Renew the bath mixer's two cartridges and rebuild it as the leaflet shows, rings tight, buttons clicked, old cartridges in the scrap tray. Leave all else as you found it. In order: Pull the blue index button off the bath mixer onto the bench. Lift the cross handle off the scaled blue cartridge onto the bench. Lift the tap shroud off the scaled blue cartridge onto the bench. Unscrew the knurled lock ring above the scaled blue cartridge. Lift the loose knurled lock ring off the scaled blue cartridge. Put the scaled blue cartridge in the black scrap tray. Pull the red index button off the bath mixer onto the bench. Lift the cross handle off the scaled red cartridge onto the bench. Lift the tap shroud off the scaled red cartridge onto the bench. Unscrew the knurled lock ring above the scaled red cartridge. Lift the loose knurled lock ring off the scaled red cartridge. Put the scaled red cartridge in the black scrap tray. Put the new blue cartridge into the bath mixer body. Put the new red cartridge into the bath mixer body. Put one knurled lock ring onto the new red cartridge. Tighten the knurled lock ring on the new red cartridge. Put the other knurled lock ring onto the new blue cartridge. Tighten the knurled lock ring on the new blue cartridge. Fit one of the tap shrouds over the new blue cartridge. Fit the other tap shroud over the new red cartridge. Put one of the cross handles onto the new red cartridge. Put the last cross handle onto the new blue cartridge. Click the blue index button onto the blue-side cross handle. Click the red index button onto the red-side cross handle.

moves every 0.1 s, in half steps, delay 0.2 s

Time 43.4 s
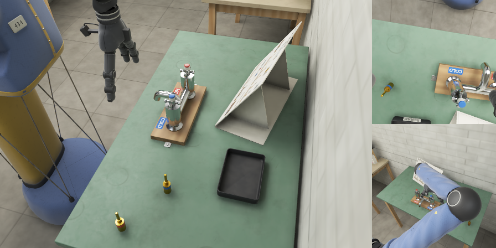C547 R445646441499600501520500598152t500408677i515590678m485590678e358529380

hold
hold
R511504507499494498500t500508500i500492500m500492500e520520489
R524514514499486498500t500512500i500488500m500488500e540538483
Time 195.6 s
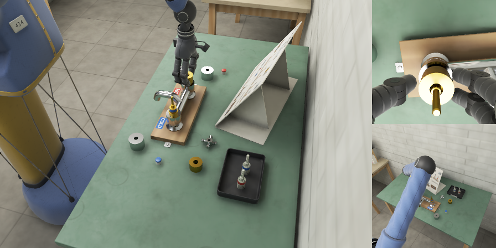C547 R493695500500600500475500403046t500465677i515534678m485534678e424544440

R496496501499400498500
R496498501500400500500e491474543
R496498501500408500500
R498496501500446500500
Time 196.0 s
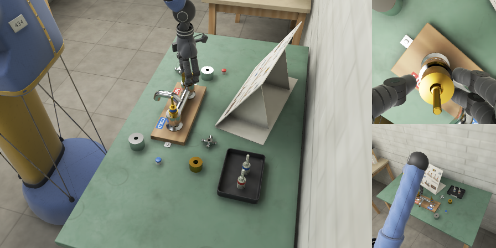C547 R492695499500600500551500414046t500465677i515534678m485534678e421537449

R498496501500482500500
hold
R498498501
Rt500505500i500496500m500496500
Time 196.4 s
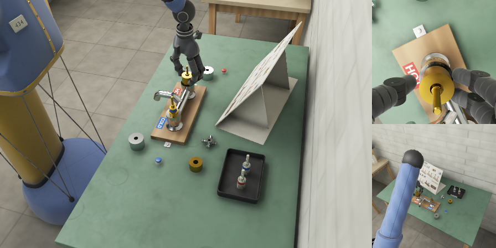C547 R492694499500600500570500429046t500465677i515534678m485534678e420535452

R498498504500502500500i500490500m500490500e508512488
Rt500505500i500496500e509516483
R498498501500502500500t500505500i500501500m500501500
R498498504500512500500t500505500m500503500
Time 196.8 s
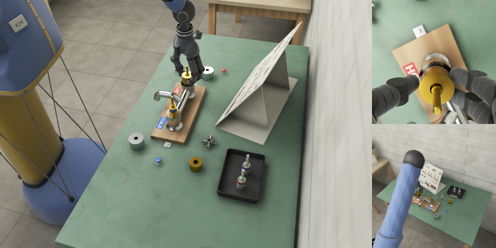C547 R492694499500600500570500428037t500470677i515529678m485529678e421536450

R499498506500550500500t500506499i500494499m500494499
R501498504500586500500t500513495i500486497m500485496
R502498499500600500500t500513494i500485496m500482495
R498498501500602500500t500518493i500484495m500481494e516536462
